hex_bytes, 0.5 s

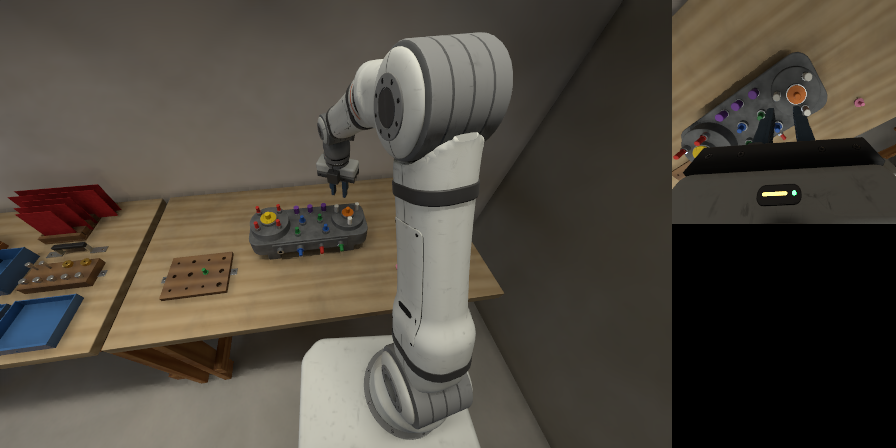R 11 503 563, 6 99 9, 94 -2 -34, 26. Base. Head -3 49. Camera 725, 0 76 65, 100 0 0

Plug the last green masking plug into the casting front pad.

44238276E7D85A175EC44800800800800800
